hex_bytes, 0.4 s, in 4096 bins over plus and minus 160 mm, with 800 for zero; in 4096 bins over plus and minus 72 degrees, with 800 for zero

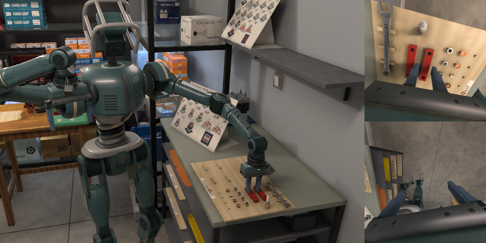R -350 424 970, 0 100 0, -81 0 -58, 110. L 304 797 1149, 0 100 -1, -96 0 -27, 31. Base. Camera 842, 0 40 92, 100 -1 0

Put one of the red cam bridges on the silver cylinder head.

8008008008008008000007F480B8D67FF7FE7F1B8C800800800
